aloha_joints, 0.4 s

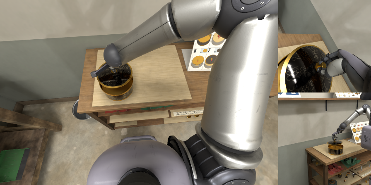R joints 138 7 47 113 80 37 -87, 460 86 157, 1 0 -100, 95 31 1, 5, tips 13 28 104, 21 47 105, 5 45 105, -8 36 47. Torso joints 791. Base. Head -5 64. Camera 112 -6 593, 44 -4 -90, -9 -100 0
[2.401, 0.118, 0.828, 1.976, 1.395, 0.654, -1.524, 0.07, 0.013, 0.028, 0.104, 0.021, 0.047, 0.105, 0.005, 0.045, 0.105, -0.008, 0.036, 0.047, 0.791, 0.000, 0.000, 0.000, -0.087, 1.115]

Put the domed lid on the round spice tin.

[2.400, 0.105, 0.820, 2.054, 1.297, 0.663, -1.389, 0.00, 0.014, 0.036, 0.102, 0.019, 0.041, 0.103, 0.005, 0.041, 0.103, -0.008, 0.036, 0.047, 0.791, 0.000, 0.000, 0.000, -0.087, 1.114]
